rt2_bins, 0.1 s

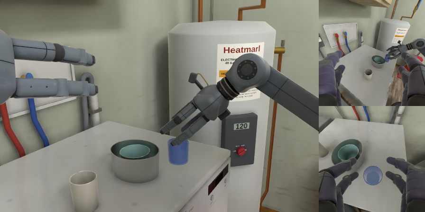R 572 -296 103, 72 18 -67, 24 -97 0, 79, tips 22 -50 176, 22 49 176, -22 49 176, -22 -49 176. L 566 122 326, 46 -84 -30, -86 -51 9, 151, tips 22 88 176, 22 -88 176, -22 -88 176, -22 88 176. Camera 180 341 405, 55 -78 -29, -82 -57 -3

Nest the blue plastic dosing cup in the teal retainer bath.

0 129 128 124 129 127 127 136 128 129 128 128 127 128 128 127 128 128 129 128 128 128 128 128 128 128 0 128 128 128 128 128 128 128 128 128 128 128 128
